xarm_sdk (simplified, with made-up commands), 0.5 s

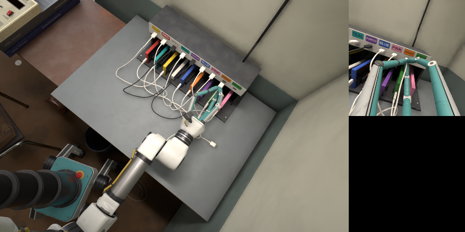R 561 -555 148, 96 -26 1, -26 -95 -19, 0, tips 0 -6 199, 5 2 200, -7 4 200. Base. Camera 180 -464 841, 32 3 -95, 33 -94 8
arm.set_servo_cartesian([561.4, -555.4, 147.6, -86.4, -79.0, -108.7])
arm.set_gripper_position(0)
arm.move_thumb(0.0, -5.7, 199.0)
arm.move_index(5.4, 1.8, 199.6)
arm.move_middle(-6.6, 3.9, 199.8)
base.move(0.0, 0.0, 0.0)

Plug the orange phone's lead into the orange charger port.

arm.set_servo_cartesian([564.9, -557.3, 146.5, -86.7, -79.0, -108.4])
arm.set_gripper_position(15)
arm.move_thumb(0.0, 4.2, 195.1)
arm.move_index(-8.5, -5.0, 193.7)
arm.move_middle(7.8, -4.6, 193.9)
base.move(0.0, 0.1, 0.0)
